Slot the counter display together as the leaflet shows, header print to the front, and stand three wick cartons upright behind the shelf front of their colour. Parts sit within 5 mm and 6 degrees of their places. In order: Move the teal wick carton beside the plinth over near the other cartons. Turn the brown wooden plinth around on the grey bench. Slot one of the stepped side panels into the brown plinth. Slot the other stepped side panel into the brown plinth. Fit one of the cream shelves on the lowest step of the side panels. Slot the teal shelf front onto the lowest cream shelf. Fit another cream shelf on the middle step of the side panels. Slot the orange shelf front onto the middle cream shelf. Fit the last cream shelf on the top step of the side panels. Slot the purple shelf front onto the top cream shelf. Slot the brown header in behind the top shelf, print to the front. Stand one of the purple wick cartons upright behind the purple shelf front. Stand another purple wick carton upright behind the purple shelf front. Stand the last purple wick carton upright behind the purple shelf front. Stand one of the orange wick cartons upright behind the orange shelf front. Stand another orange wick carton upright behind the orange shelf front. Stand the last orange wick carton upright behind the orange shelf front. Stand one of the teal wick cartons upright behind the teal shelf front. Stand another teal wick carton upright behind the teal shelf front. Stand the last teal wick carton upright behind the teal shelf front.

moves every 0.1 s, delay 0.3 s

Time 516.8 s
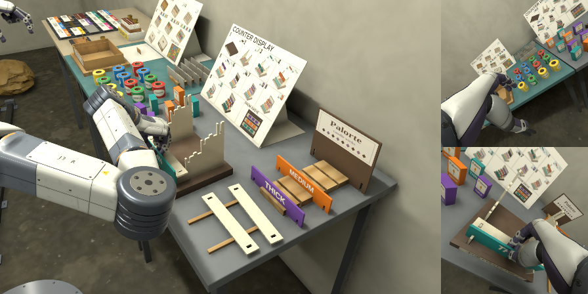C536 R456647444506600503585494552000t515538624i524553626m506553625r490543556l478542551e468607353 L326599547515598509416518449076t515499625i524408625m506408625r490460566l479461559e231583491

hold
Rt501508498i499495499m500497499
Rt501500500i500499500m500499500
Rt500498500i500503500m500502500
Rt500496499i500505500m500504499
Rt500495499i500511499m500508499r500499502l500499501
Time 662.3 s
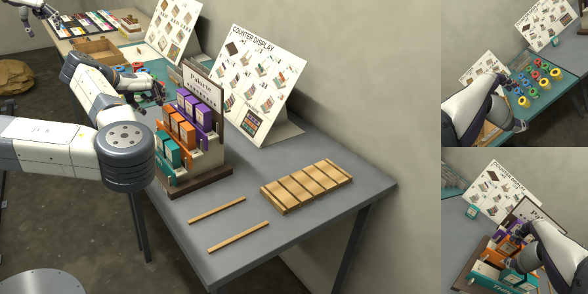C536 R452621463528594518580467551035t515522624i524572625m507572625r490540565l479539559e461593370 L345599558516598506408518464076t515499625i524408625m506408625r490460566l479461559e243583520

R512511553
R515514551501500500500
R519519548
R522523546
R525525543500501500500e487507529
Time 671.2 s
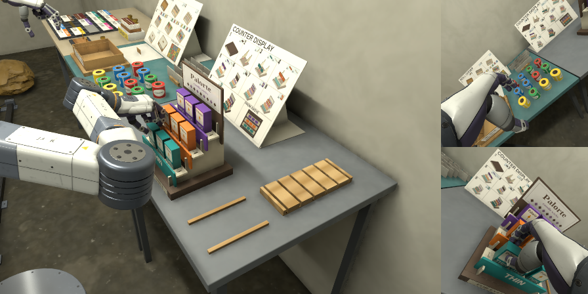C536 R451635459529594518579466550027t515526624i524568625m506568625r490542559l478541553e459601365 L345599558517598506408518464076t515499625i524408625m506408625r490460566l479461559e243583520

R462467504t500470501i500533500m500534500r500500502l500500502e503488539
R463470504t500472498m500528499e501485541
R470476503r500500502e500479534
R480483501t500492498i500506499m500506500r500499501e499479523
R489491500r500499501l500500501e499487513
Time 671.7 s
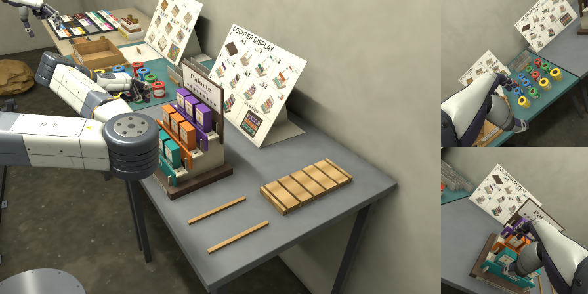C536 R437619460529594519579465550081t515500626i524597626m506595626r490541564l478539558e461594376 L345599558516598506408518464076t515499625i524408625m506408625r490460566l479461559e243583520

R495497500r500499501e499495507
hold
hold
hold
hold
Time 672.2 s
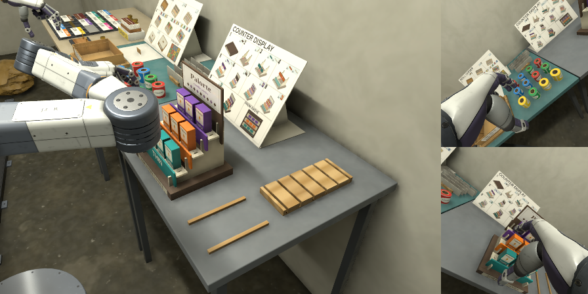C536 R430613460530594518579465550096t515488623i524605625m506606626r490540566l478539560e460587387 L345599558517598506408518464076t515499625i524408625m506408625r490460566l479461559e243583520

hold
hold
hold
hold
hold
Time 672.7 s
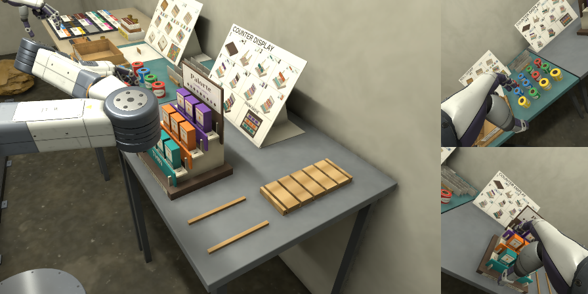C536 R430613460529594518579465550096t515488623i524605625m506606626r490540566l478539560e460587387 L345599558517598506408518464076t515499625i524408625m506408625r490460566l479461559e243584520

hold
hold
hold
hold
hold
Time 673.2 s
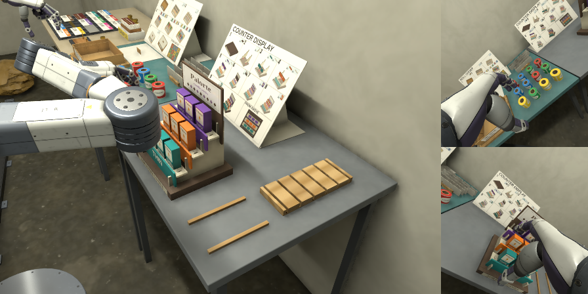C536 R430613460529594518579465550096t515488623i524605625m506606626r490540566l478539560e460587387 L345599558517598506408518464076t515499625i524408625m506408625r490460566l479461559e243584520

done
